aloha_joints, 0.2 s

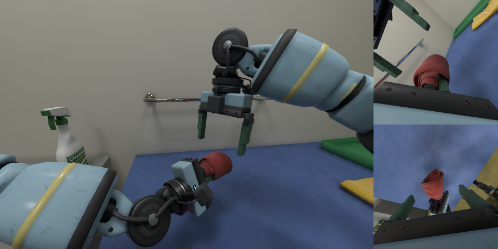R joints 153 24 -82 72 -67 111 111, 564 -138 226, -5 8 -100, -83 -56 0, 110. L joints 151 14 -118 111 -25 -44 -110, 564 -138 152, 56 -83 5, -31 -26 -91, 4. Torso joints 212. Base. Head -8 18. Camera 266 -13 373, 94 -13 -31, -14 -99 0
[2.630, 0.247, -2.063, 1.941, -0.436, -0.760, -1.914, 0.04, 2.676, 0.420, -1.436, 1.259, -1.174, 1.944, 1.942, 1.00, 0.212, 0.000, 0.000, 0.000, -0.140, 0.315]

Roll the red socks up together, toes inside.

[2.625, 0.249, -2.059, 1.941, -0.434, -0.759, -1.908, 0.00, 2.671, 0.423, -1.437, 1.268, -1.176, 1.939, 1.944, 1.00, 0.212, 0.000, 0.000, 0.000, -0.140, 0.315]
